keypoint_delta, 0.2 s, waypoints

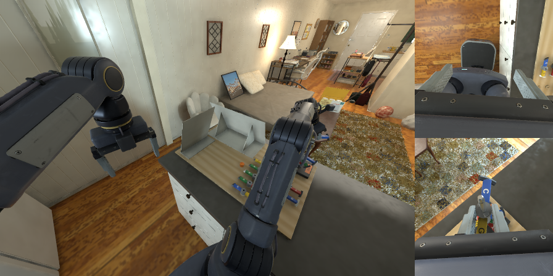R 568 440 574, 64 77 9, 15 0 -99, 26. L -203 294 265, 0 100 0, 80 0 60, 110. Base. Camera 701, 0 62 78, 100 0 0

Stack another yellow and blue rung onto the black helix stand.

R499534512509501452495501503 L500500500 B500500500
